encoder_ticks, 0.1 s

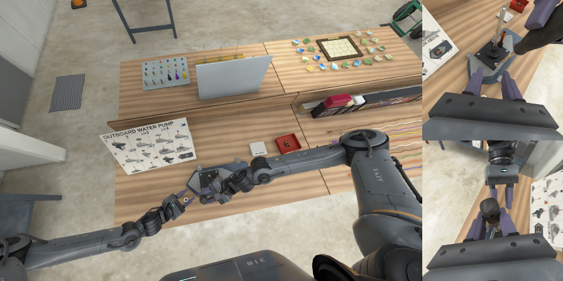R joints 59 44 -113 121 -17 -9 -161, 232 15 250, -12 76 -64, 88 38 29, 33. L joints 44 54 -124 116 25 -17 -142, 256 93 169, 37 -67 -64, -87 -49 0, 42. Torso joints 659. Base. Head -12 69. Camera 215 -11 967, 35 -7 -93, -20 -98 0
2716,2546,762,3424,1858,1948,220,33,2544,2667,639,3366,2330,1859,432,42,659,0,0,2048,1916,2830

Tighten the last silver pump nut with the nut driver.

2715,2545,764,3419,1859,1950,223,0,2544,2667,639,3366,2329,1859,432,42,659,0,0,2048,1917,2830
